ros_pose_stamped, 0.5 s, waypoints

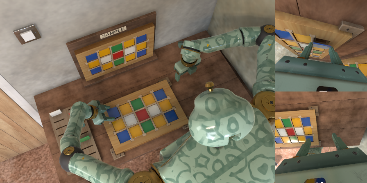R 395 -216 225, 0 1 -100, 0 -100 -1, 72. L 487 158 54, -9 -60 -79, 99 -17 1, 55. Base. Camera -21 288 1384, 36 -21 -91, -55 -84 -2
right_pose: {position: {x: 0.3950, y: -0.2164, z: 0.2250}, orientation: {x: -1.000, y: 0.001, z: -0.001, w: 0.003}}
right_gripper: {position: 0.0719}
left_pose: {position: {x: 0.4868, y: 0.1578, z: 0.0545}, orientation: {x: 0.724, y: 0.610, z: -0.243, w: 0.212}}
left_gripper: {position: 0.0549}
base: {forward: 0.0000, left: 0.0000, turn_left: 0.000}

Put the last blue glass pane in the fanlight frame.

right_pose: {position: {x: 0.3948, y: -0.2162, z: 0.2251}, orientation: {x: -1.000, y: 0.001, z: -0.001, w: 0.003}}
left_pose: {position: {x: 0.4859, y: 0.1547, z: 0.0425}, orientation: {x: 0.724, y: 0.609, z: -0.244, w: 0.215}}
left_gripper: {position: 0.0449}
base: {forward: 0.0000, left: -0.0001, turn_left: 0.000}
